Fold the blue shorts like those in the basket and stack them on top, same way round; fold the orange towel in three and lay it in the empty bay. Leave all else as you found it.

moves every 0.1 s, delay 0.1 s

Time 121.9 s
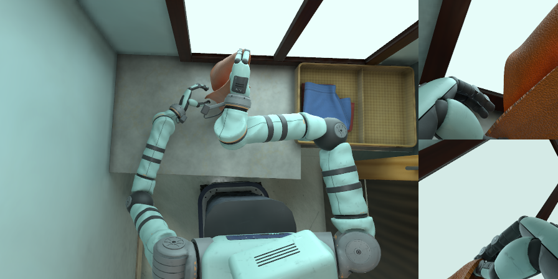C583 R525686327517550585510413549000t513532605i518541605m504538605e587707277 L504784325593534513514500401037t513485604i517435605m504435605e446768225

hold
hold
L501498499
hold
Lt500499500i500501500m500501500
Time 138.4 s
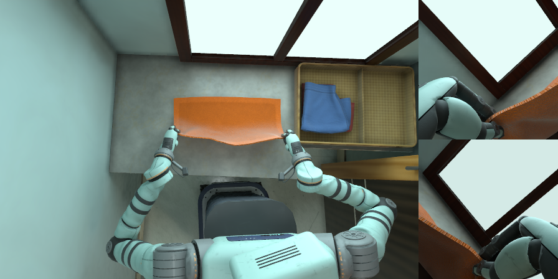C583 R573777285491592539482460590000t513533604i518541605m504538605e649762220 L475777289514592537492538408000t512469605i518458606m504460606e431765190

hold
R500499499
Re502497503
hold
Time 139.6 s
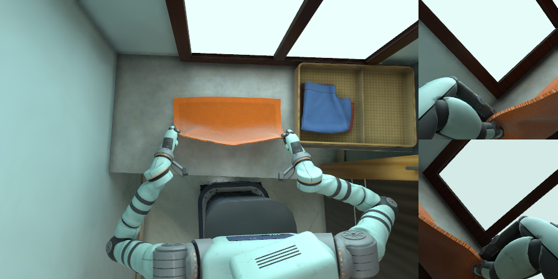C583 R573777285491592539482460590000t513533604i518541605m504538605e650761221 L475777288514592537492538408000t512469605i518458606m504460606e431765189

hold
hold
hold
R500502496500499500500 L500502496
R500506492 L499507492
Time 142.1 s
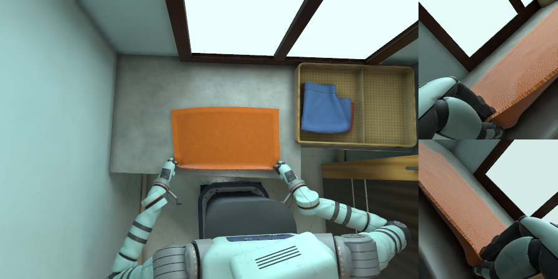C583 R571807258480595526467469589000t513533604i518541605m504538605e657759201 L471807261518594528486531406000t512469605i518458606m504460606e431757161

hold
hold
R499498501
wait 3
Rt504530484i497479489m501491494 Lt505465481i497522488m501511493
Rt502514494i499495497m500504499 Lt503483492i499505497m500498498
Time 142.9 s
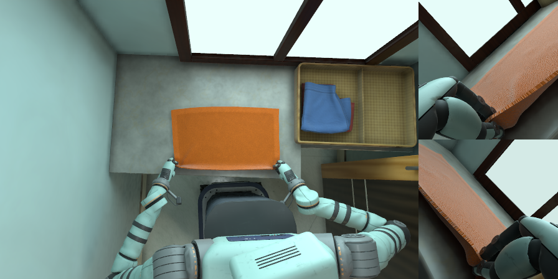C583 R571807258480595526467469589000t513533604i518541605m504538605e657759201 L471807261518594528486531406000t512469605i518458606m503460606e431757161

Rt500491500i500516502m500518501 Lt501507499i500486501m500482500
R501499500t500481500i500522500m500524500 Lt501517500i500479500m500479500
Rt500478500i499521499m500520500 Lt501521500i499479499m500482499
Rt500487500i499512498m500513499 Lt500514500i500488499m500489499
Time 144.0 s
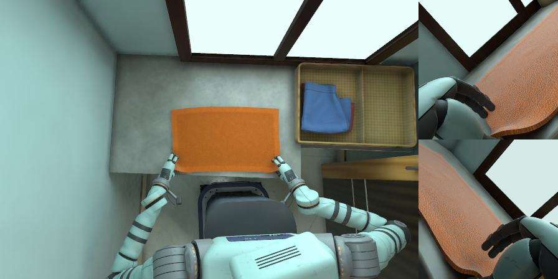C583 R571807258480595526467469589038t513514604i518565605m503565605e657759201 L471807261518594528486531406038t513486605i518435605m503435605e431757161

R499499499e491510475
Re482517459
Re476518454
Re471516455
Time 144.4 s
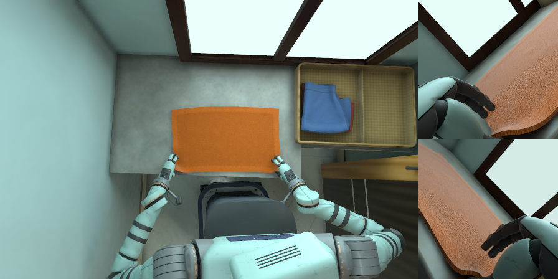C583 R571807258480595525467469589038t513514604i518565605m503565605e650765187 L471807261518594528486531406038t513486605i518435605m503435605e431757161

Re467515457
Re463513460
R501499500e468510470
R501498500e483504485 L500498500
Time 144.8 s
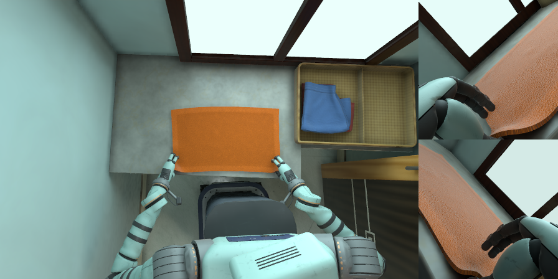C583 R571807258480595525467469589038t513514604i518565605m503565605e636770171 L471807261518594528486531406038t513486605i518435605m503435605e431757161

Re495501496 L500497500
R501498499 L500497499
R502497499 L499498498
R503496498 L498497497
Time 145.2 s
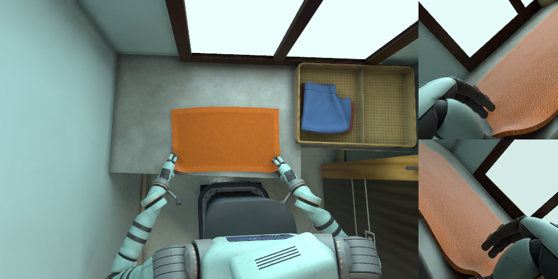C583 R571806258480595525467469589038t513514604i518565605m503565605e635770169 L471806261518594528486531406038t513486605i518435605m503435605e430756161

R504496498 L497496497
R505495499 L495495498
R506494499 L494493498
R507492499 L494491499
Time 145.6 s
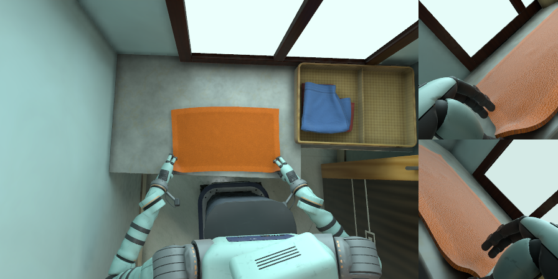C583 R574805257480595526467469589038t513514604i518565605m503565605e637769169 L468805260518594528486531406038t513486605i518435605m503435605e429754160

R507489500 L494489500
R506486500 L495486500
R505483500 L496483500
R502480500 L498480500
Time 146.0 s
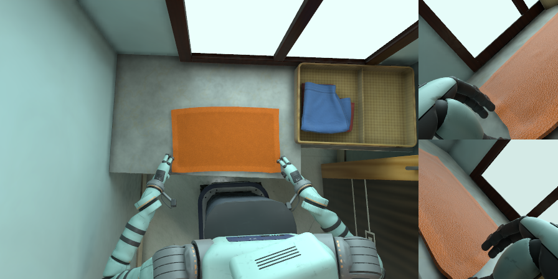C583 R576800257480595526467469589038t513514604i518565605m503565605e640767169 L466800260518594528486531406038t513486605i518435605m503435605e425750160

R498480500e481508490 L500480500
R497483500e432519467 L502483500
R500488499e415516463 L502487499
R501493499e449506481
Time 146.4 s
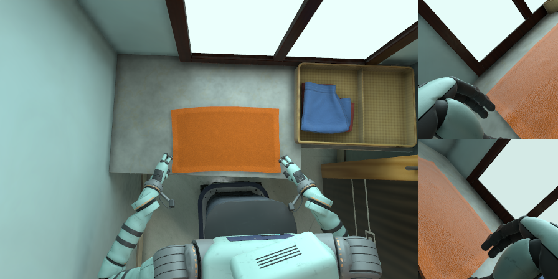C583 R576792258480595525467469589038t513514604i518565605m503565605e619772159 L466792260518594528486531406038t513486605i518435605m503435605e423747160

Re485501495
hold
L502498501
hold
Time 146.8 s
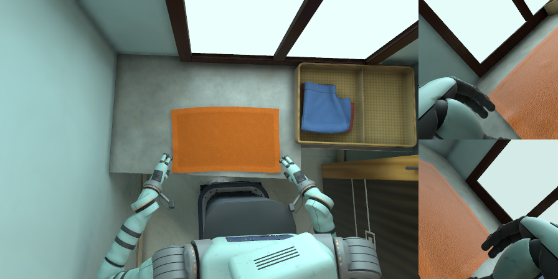C583 R576792257480595526467469589038t513514604i518565605m503565605e615772158 L466792259518594528486531406038t513486605i518435605m503435605e423747160

hold
L500499501
hold
hold
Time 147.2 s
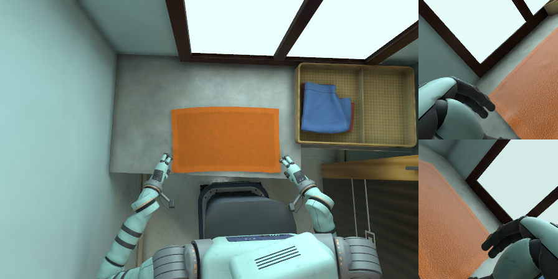C583 R576792257480595526467469589038t513514604i518565605m503565605e615772158 L466792260518594529486531406038t513486605i518435605m503435605e423747160

hold
L500498500e506505497
Le517516491
Le527525488
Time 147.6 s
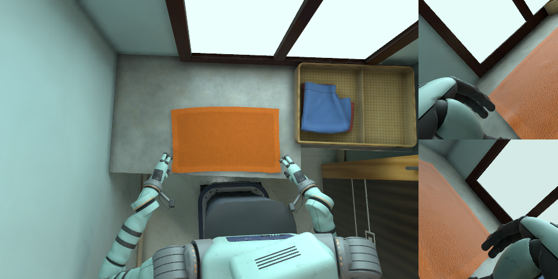C583 R576792257480595526467469589038t513514604i518565605m503565605e615772158 L466792260518594528486531406038t513486605i518435605m503435605e426750159

Le533528488
Le538529490
Le542529493
Le545529497
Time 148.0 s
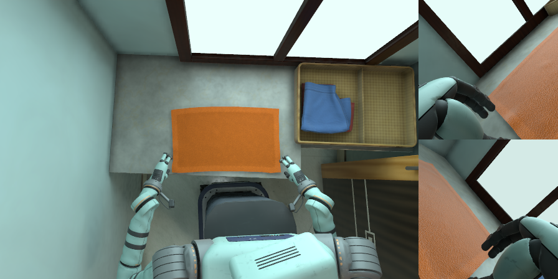C583 R576792257480595526467469589038t513514604i518565605m503565605e615772158 L466792260518594528486531406038t513486605i518435605m503435605e442763154

Le535520500
L501499500
hold
hold
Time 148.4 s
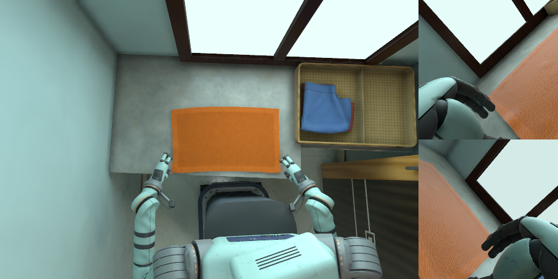C583 R576792257480595526467469589038t513514604i518565605m503565605e615772158 L466792260518594528486531406038t513486605i518435605m503435605e451768154

hold
R500499502499498500500 L507496506499502500500
R499499504499495499500 L515493513499504501500
R499499506498493498500 L524491521498506502500e500516532
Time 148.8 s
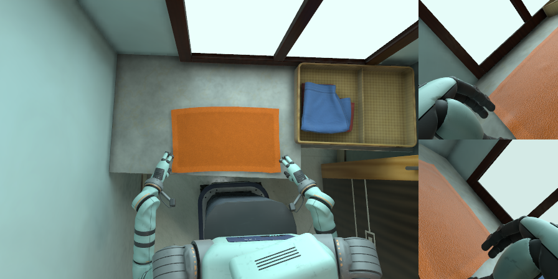C583 R575792258480595524462470588038t513514604i518565605m503565605e617773161 L471790264518595527481530406038t513486605i518436605m503435605e450770158

R499499507497492497500 L531490527497507502500
R498500508497491497500 L534490528497508503500
R498500507497491497500 L535490527498509503500
R498499506497491497500 L536491527498509502500
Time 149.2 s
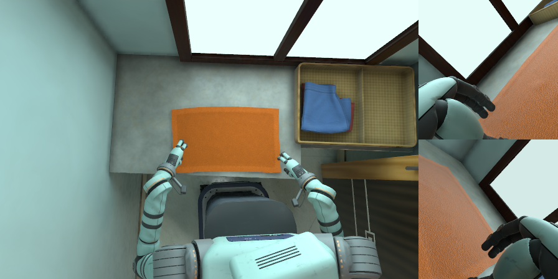C583 R575792261482597517451476584038t513514604i518565605m503565605e623776171 L483787274517596521470525408038t513486605i518436605m503435605e451777178

R498499505497490497500 L537492526497509502500e509509550
R498500505497490497500 L538493524497509502500
R498500504497490497500e510502523 L538494522498509503500
R497501502497490497500e509501521 L539496521498509503500
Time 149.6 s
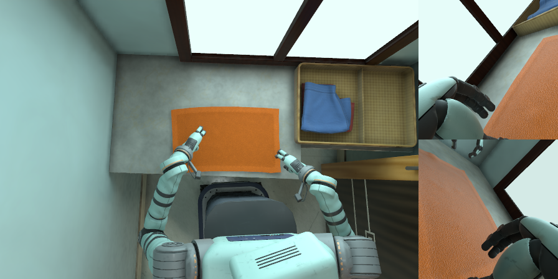C583 R574793263484598510438482577038t513514604i518565605m503565605e629777182 L500785286516598515457520412038t513486605i518436605m503435605e455779200

R497500501497490497500 L540497519498510502500
R498500500498491497500 L541498518498512503500
R498501499499491497500 L541500517499515503500
R498501499500490497500 L540502516499516503500e519492535
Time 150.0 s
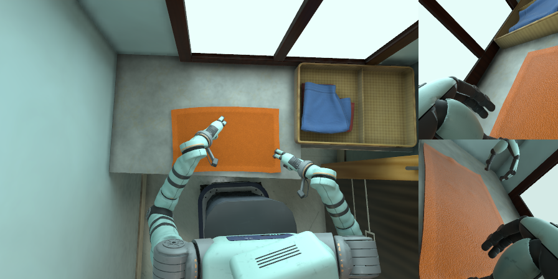C583 R573794264489599505426488566038t513514604i518565605m503565605e634776189 L520785295512599508438514423038t513486605i518436605m503435605e462778218

R497501499500490497500 L540503516499515503500
R497502499499491497500 L541504516500515503500
R497502499499491497500 L542506515500516503500e512483537
R497502499499491497500 L541508513499515503500e511480537
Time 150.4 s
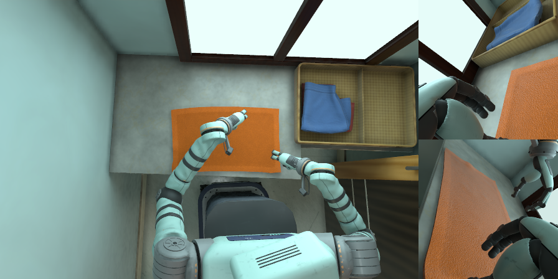C583 R572796263493600503416493554038t513514604i518565605m503565605e637775196 L538789302508600504421509439038t513486605i518436605m503435605e470772233

R497503499499491497500 L540509512499515503500e512475537
R498503499500491498500 L541510511499515502500e512470538
R497502498500491498500 L540511511499514502500e517468537
R497503498499491497500 L540513510500514503500e530473528
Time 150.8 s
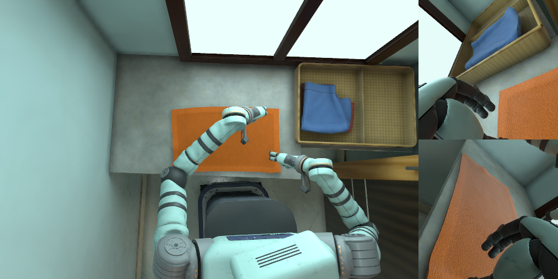C583 R571797263496600501410496544038t513514604i518565605m503565605e639774201 L554793307504600501410504456038t513486605i518436605m503435605e477760250

R497503498499491497500 L539513509500514503500
R498502498500493498500 L532510506500511501500
R498501498500495499500 L522507503500507500500
L511503500500504500500
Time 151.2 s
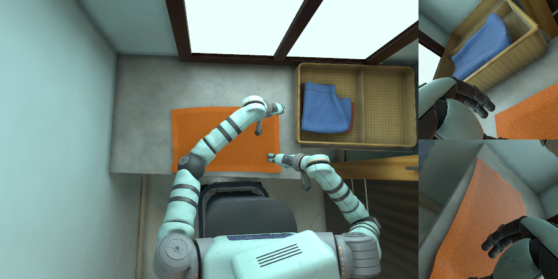C583 R570799263499600500406499534038t513514604i518565605m503565605e640773204 L568799310500600500404500471038t513486605i518436605m503435605e492752256

hold
hold
hold
hold
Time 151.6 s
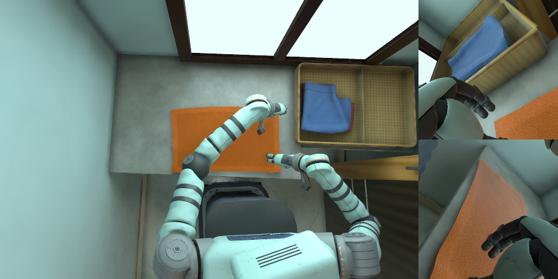C583 R570799263499600500406499534038t513514604i518565605m503565605e640773205 L569799310500600500404500473038t513486605i518436605m503435605e493751256

hold
hold
R499499498
L498499499
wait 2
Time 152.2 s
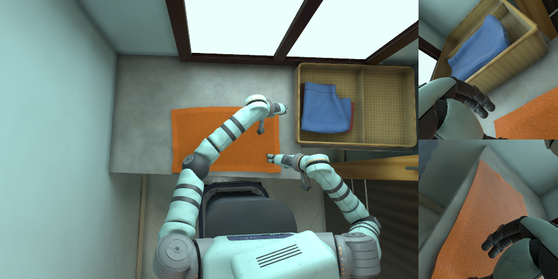C583 R570799263499600500406499534038t513514604i518565605m503565605e640773204 L569799310500600500404500473038t513486605i518436605m503435605e493752256

hold
R499502500 L500501498
R499505500500500499500 L501505498
R499509499 L501509498
R499513499e494505493 L501512499
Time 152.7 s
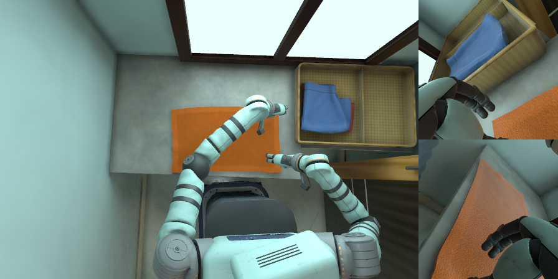C583 R570802263500600500406500534038t513514604i518565605m503565605e639773204 L569802310500600500404500473038t513486605i518436605m503435605e494752255

R499514499e493505493 L501513498
R500513499e495503494 L502512498
R499510499 L501510498
R499507499 L500507499
